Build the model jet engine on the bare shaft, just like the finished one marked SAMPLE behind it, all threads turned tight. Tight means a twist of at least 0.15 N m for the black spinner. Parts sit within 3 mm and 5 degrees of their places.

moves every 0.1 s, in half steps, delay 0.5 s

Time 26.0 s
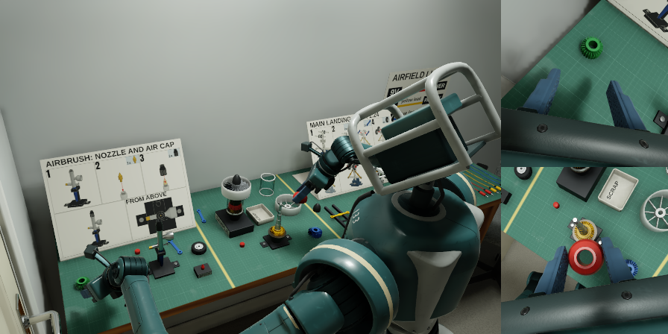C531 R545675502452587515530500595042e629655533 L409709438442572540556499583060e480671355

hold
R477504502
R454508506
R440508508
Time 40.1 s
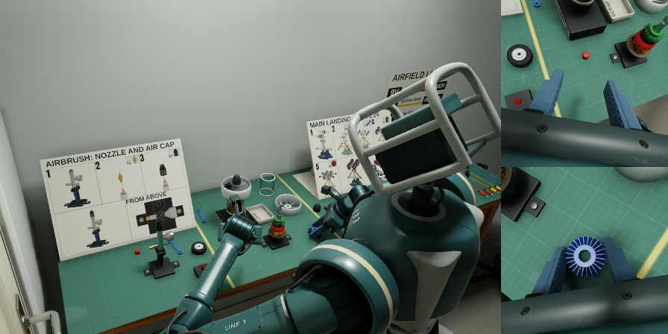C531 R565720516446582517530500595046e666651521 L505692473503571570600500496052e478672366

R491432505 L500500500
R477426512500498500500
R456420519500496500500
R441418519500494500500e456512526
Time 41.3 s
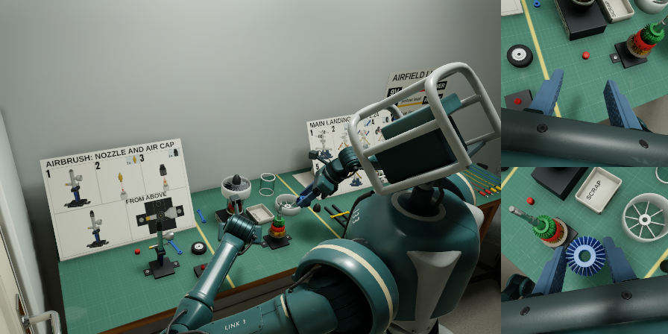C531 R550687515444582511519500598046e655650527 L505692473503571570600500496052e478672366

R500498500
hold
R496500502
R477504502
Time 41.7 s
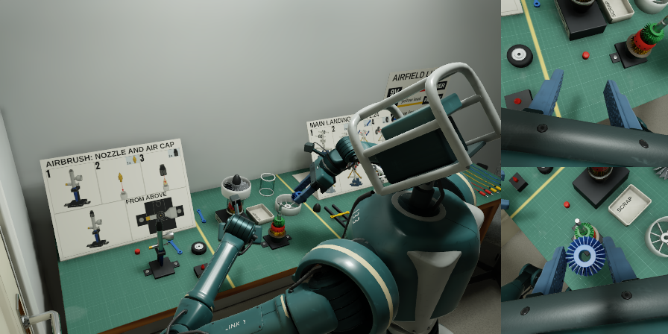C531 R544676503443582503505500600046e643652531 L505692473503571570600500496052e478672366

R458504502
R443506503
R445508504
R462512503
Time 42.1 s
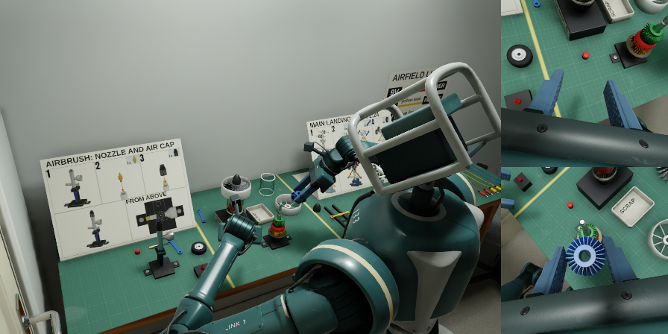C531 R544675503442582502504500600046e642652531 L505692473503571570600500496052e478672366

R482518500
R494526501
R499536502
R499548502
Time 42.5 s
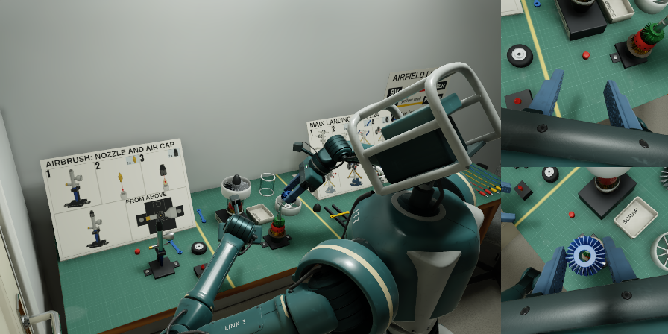C531 R535676503443582502504500600046e633654532 L505692473503571570600500496052e478672366

R500558500
R500548500
R500534500
R500526500
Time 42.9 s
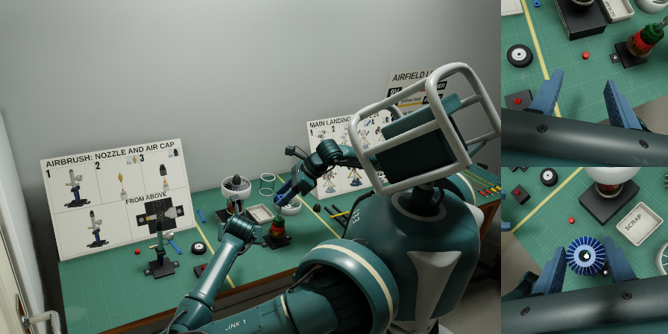C531 R531681503442582503504500600046e629657532 L505692473503571570600500496052e478672366

R502524501
R500524500e504502498
R502522501
R499514502
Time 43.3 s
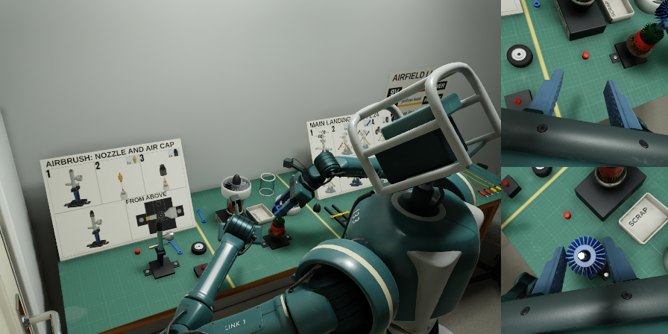C531 R531691503442582502504500600046e631661531 L505692473503571570600500496052e478672366

hold
hold
R500506503500502497525
R503502503
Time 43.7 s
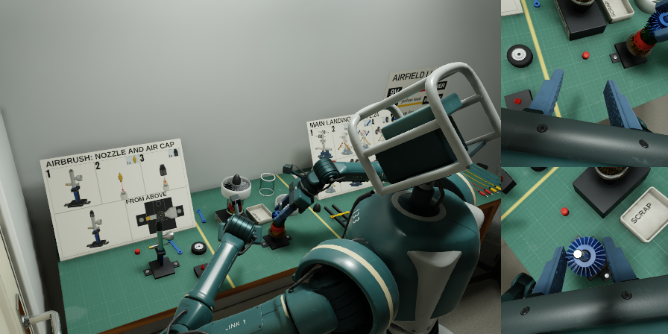C531 R531696503442581502504500600046e632663530 L505692473503571570600500496052e478672366

R520486501
R539464503500502500500
R552454524502514501500
R551456552503530503500
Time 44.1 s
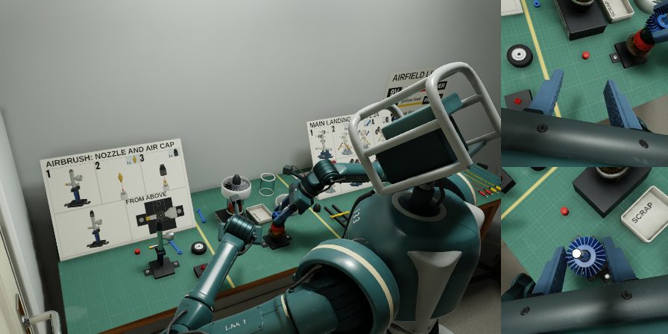C531 R531696503442581502504500600045e633663530 L505692473503571570600500496052e478672366

R531472579502544504500
R507492599502548504500
R490508608502546504500
R480512610502540504500
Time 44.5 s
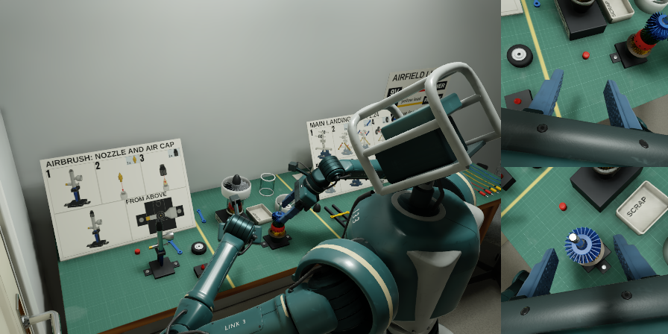C531 R537692504443582503506500600070e636661530 L505692473503571570600500496052e478672366

R476516609502534504500
R473516609503530503500
R471518608503526503500e465508505
R470518607502524504500e462506505
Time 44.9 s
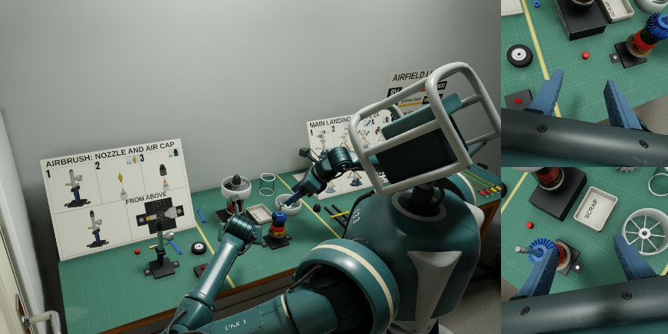C531 R542688522444580522536499593070e644656530 L505692473503571570600500496052e478672366

R471518605500524503500
R471518603502522501500
R474516582502518501500
R481512562503514503500
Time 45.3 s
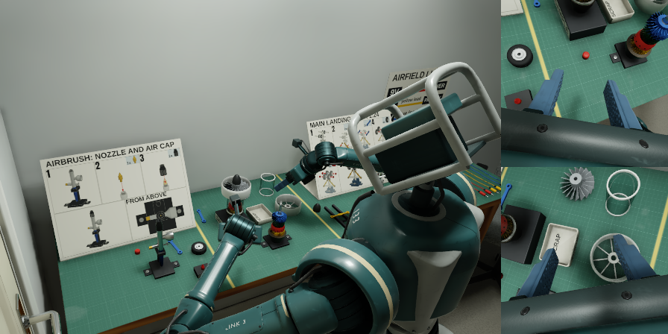C531 R537691545450579537558499582070e640658530 L505692473503571570600500496052e478672366

R489504532
R497502510
R500500500500500500500
hold
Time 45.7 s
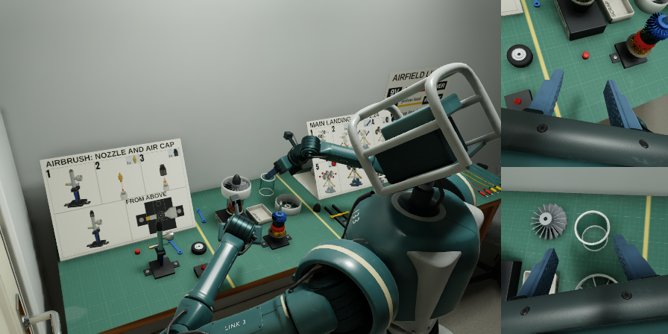C531 R531695567456578545571499571070e631660531 L505692473503571570600500496052e478672366

R496502502
R488516508
R480530515
R481538513499500502500
R488538508
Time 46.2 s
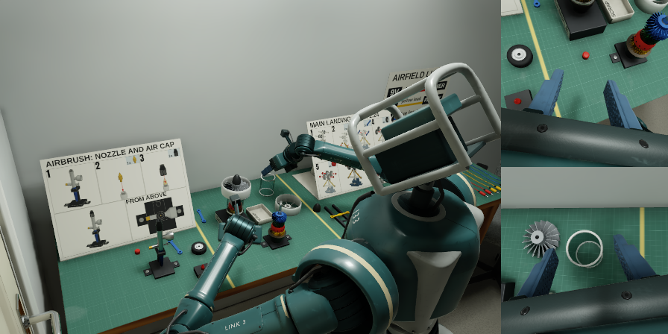C531 R529696573457577547574499567070e626661531 L505692473503571570600500496052e478672366

R495536503
R497534503
R499534502
R500530500
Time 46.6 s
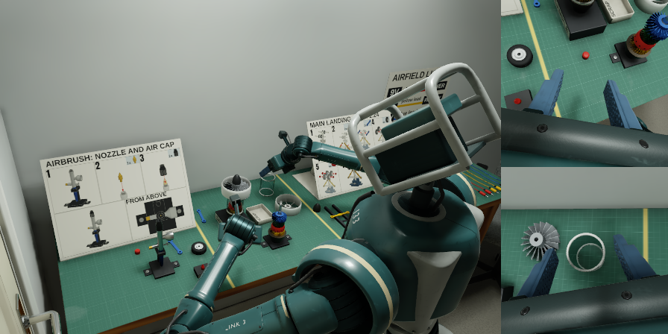C531 R527699574458577547574499567070e623662531 L505692473503571570600500496052e478672366

R500518500
hold
hold
hold
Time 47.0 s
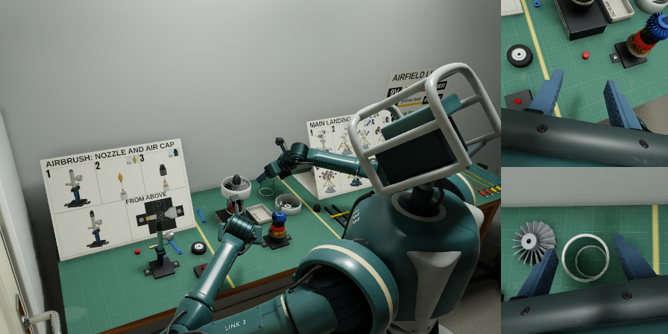C531 R525707576457577547574500567070e621665530 L505692473503571570600500496052e478672366

R500500500500500500493
hold
R500500500500500500493
R500500500500500500493
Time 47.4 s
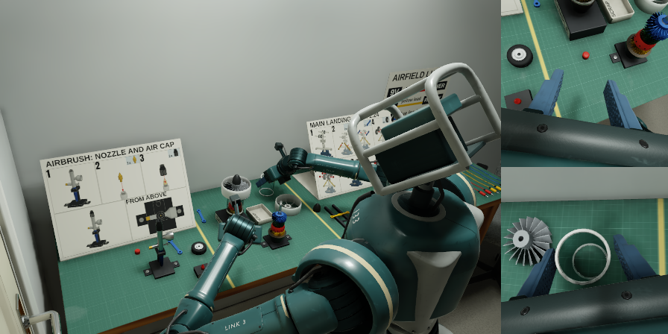C531 R525711576457577547574500567070e621667529 L505692473503571570600500496052e478672366

R500500500500500500493
R500500500500500500493
hold
hold
R500486500500500500493
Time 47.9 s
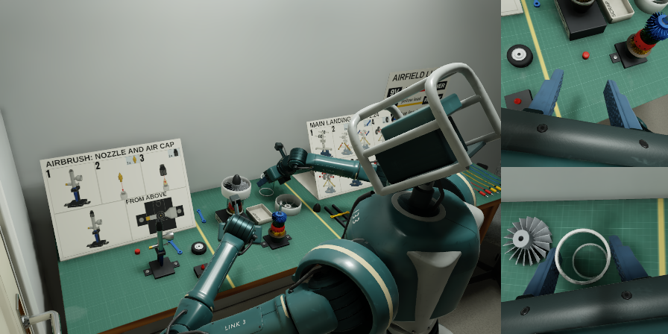C531 R525711576457577547574500568060e621667529 L505692473503571570600500496052e478672366

R500462500
R502440491
R502430476500496500500
R503430451500490500500
R505432427500484500500
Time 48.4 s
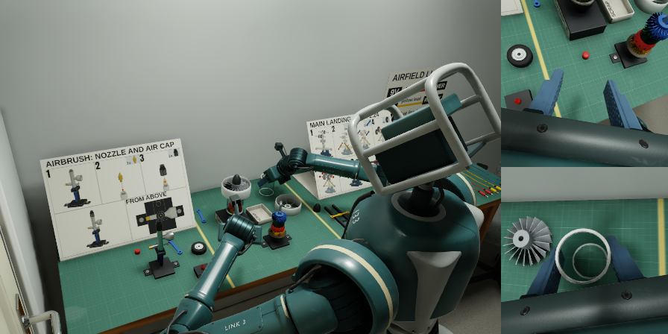C531 R525711576457577547574500568054e621667529 L505692473503571570600500496052e478672366

R506436410500480500500
R506438404500480500500
R507438403500480500500
R507438403500480500500e508474506
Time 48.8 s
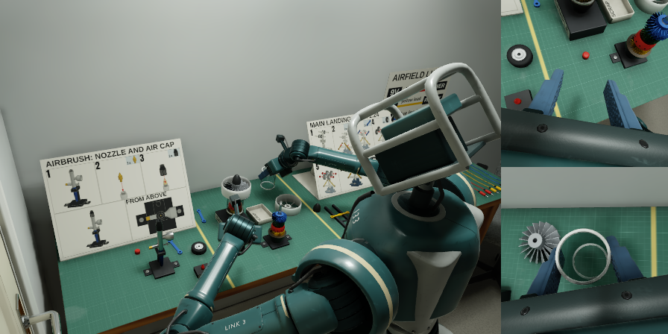C531 R525701573456577547573500568054e623663530 L505692473503571570600500496052e478672366

R508438404500478500500
R507440403500478500500
R507442403500480500500
R505442401500480500500
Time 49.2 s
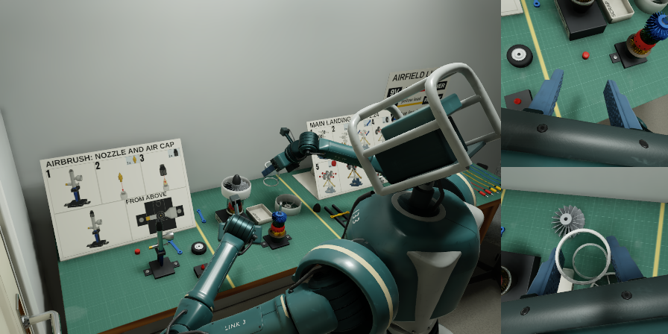C531 R527687556450576541564500577054e628659531 L505692473503571570600500496052e478672366

R506448397498478499500
R507458393498476499500
R506488404500480500500
R505530427500484500500
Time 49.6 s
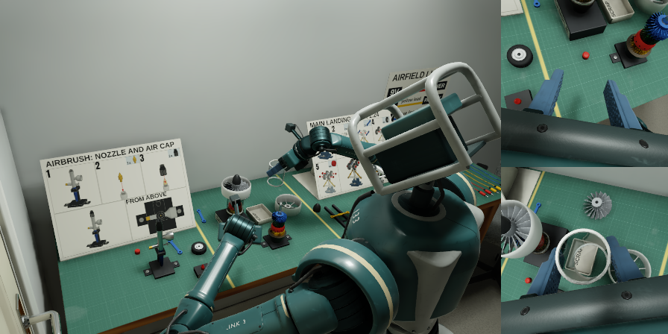C531 R528674536445576534552500586054e629655533 L505692473503571570600500496052e478672366

R503560456498490499500
R501566480
R499560494500498500500
R500552500
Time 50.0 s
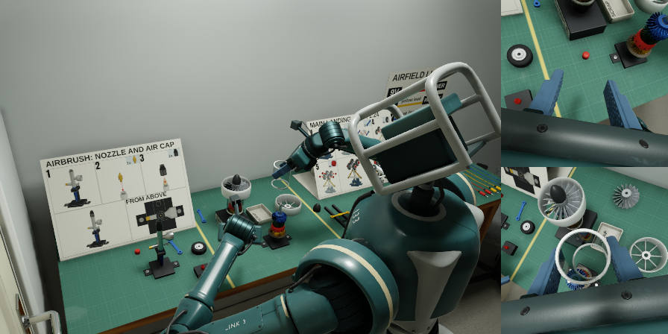C531 R530662512440576524536500593054e622652534 L505692473503571570600500496052e478672366

R500538500
R500518500
R500504500
hold
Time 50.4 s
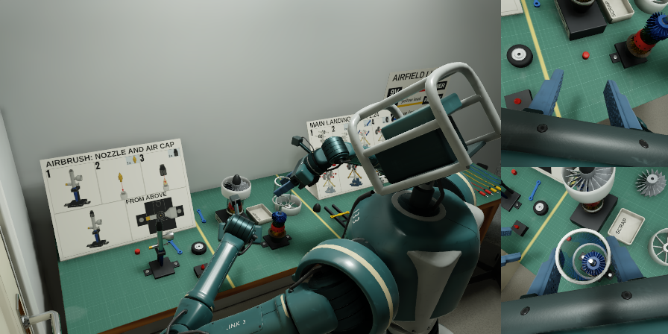C531 R531672504439577520531500595054e623657532 L505692473503571570600500496052e478672366

hold
R500502500
R500506503
R500510503
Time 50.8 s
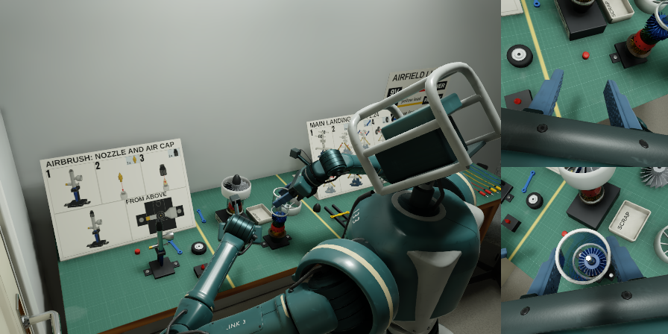C531 R531680504439576520530500595054e626660531 L505692473503571570600500496052e478672366

R500510503
R502510501
R500510500
R500510500
R500510500
R500508500
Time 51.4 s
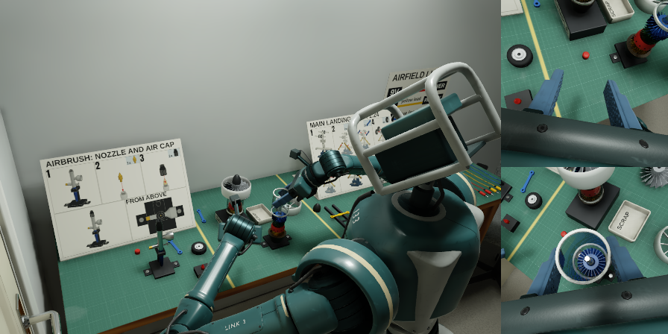C531 R531681504438576520530500595054e626661531 L505692473503571570600500496052e478672366

hold
hold
hold
R500520500
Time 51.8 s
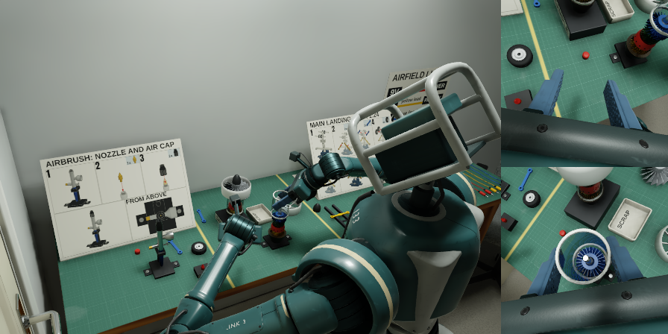C531 R531683504439576520530500595054e627662531 L505692473503571570600500496052e478672366

R500538500
R502550501e515514494
R502548501e512512494
R500542500e509512495
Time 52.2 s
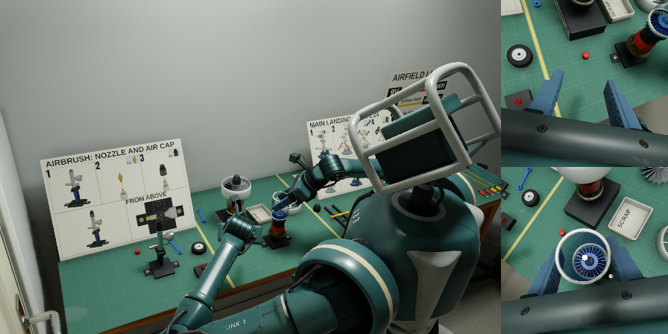C531 R531684504439576520530500595054e627662531 L505692473503571570600500496052e478672366

R500532500
R500526500
R500522500
R500522500
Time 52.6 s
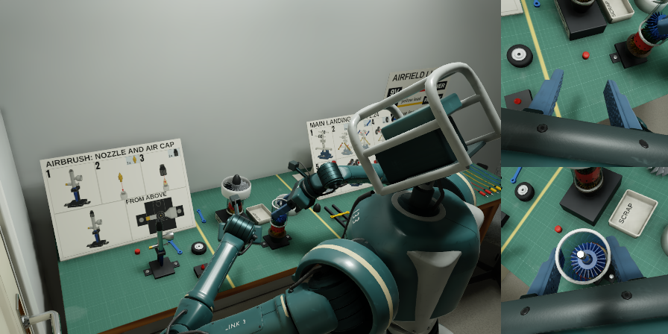C531 R531692504439576520530500595054e629664530 L505692473503571570600500496052e478672366

R502528501
R503530500
hold
hold
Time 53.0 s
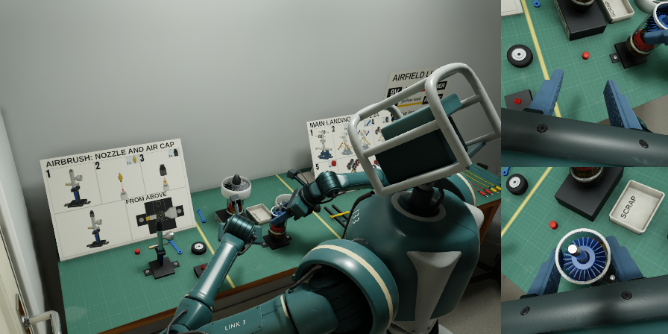C531 R531698504438576520530500595054e631667529 L505692473503571570600500496052e478672366

R500506500500500497540
R504502498500500497540
R519486495500500497540
R534462489501500498540
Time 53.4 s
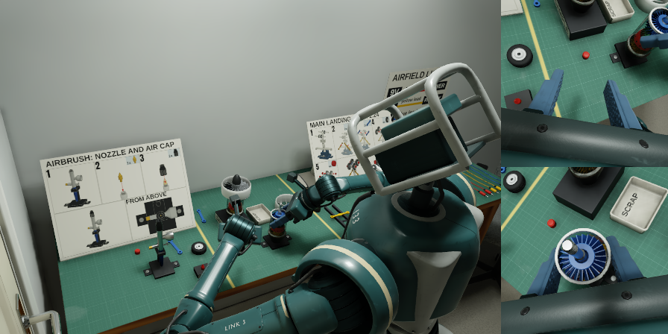C531 R531701504438576519530500595054e632668528 L505692473503571570600500496052e478672366

R540438492500502500537
R537420499
R514406514500502500500
R490402528
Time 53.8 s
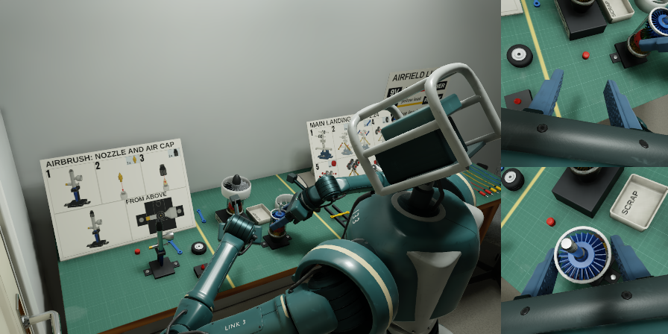C531 R531701504439577519530500595068e632668528 L505692473503571570600500496052e478672366

R475404537500502500500
R475412544500506500500e470460514
R485440563500512500500
R498476581500516500500
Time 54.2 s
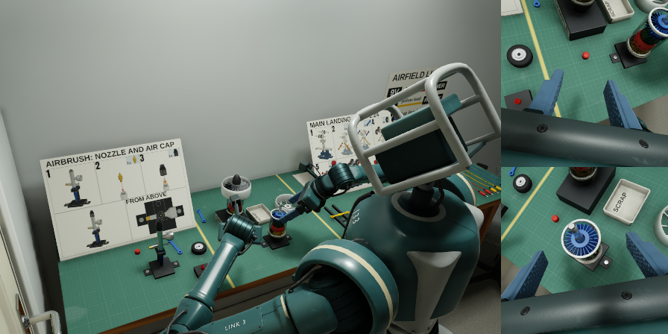C531 R539687503439576520531500595104e636662530 L505692473503571570600500496052e478672366

R512522584500518500500
R524556579500520500500
R531578566501520498500
R532582559501518498500
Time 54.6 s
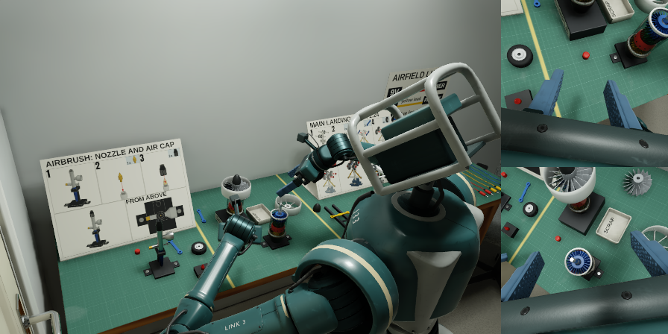C531 R535668512439576522534500594110e631654533 L505692473503571570600500496052e478672366

R531584556500518500500
R531586556500518500500
R531586556500516500500
R530582555500516500500
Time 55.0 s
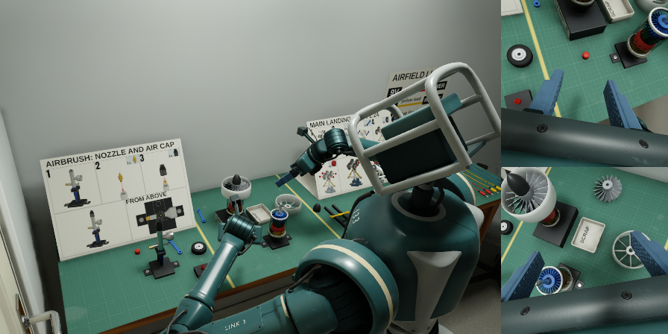C531 R538675529444577530547500589110e637653532 L505692473503571570600500496052e478672366

R526566544500514500500
R519546531500510500500
R510524516
hold
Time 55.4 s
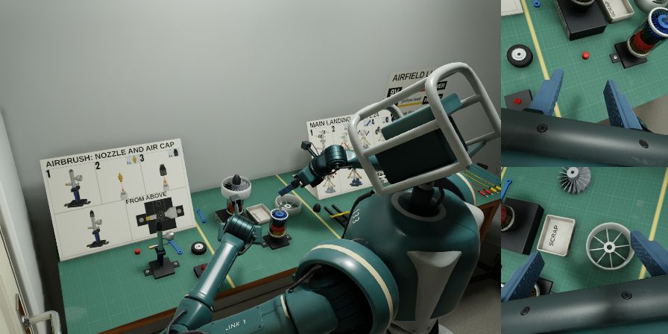C531 R544693541448577537557499582110e647656529 L505692473503571570600500496052e478672366

hold
hold
hold
hold
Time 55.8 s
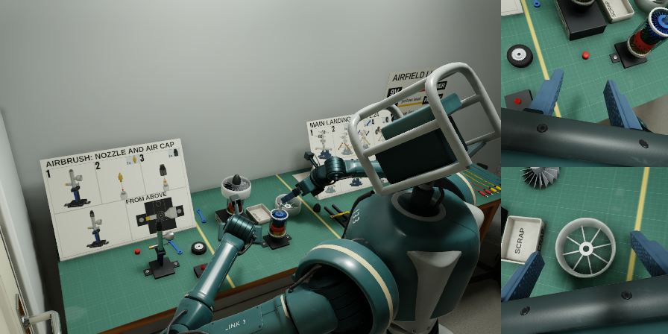C531 R549705549452577541564500577110e651658527 L505692473503571570600500496052e478672366

R497500500
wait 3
R486512504e486504504
R474524510502500501500
R474530510
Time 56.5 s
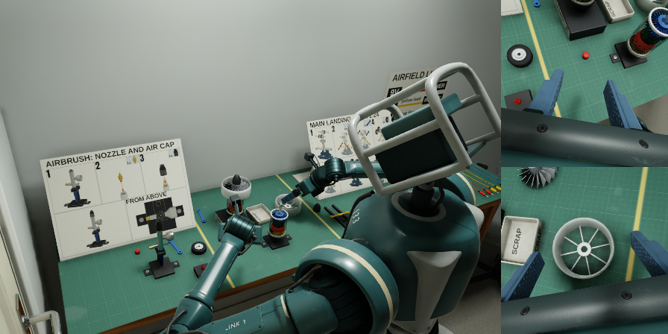C531 R549706549452577541564500577110e651658527 L505692473503571570600500496052e478672366

R485532506
R495530503
R499532502
R500532500
R500528500
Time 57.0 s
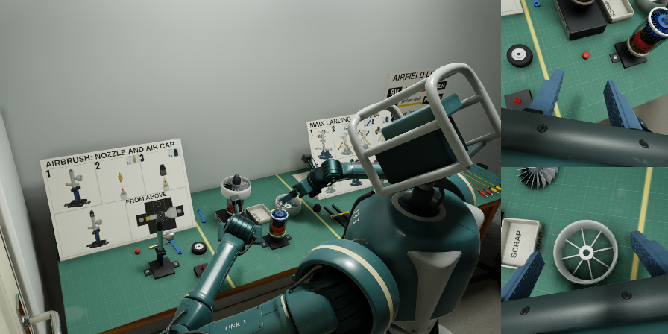C531 R546709551451577541564499577110e647661527 L505692473503571570600500496052e478672366

R500516500
hold
hold
hold
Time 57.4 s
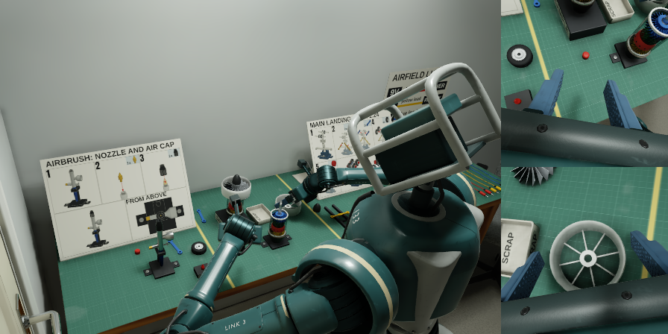C531 R545716551451577541564499577110e646664527 L505692473503571570600500496052e478672366

R500500500500500500493
hold
R500500500500500500493
R500500500500500500493
hold
R500500500500500500493
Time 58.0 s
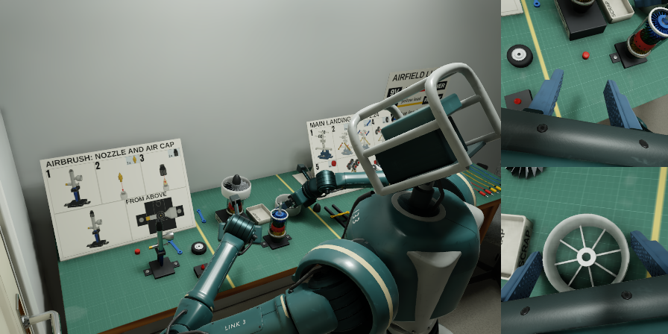C531 R544719551451577541564499577110e646665526 L505692473503571570600500496052e478672366

hold
R500500500500500500493
R500488500
R500464500
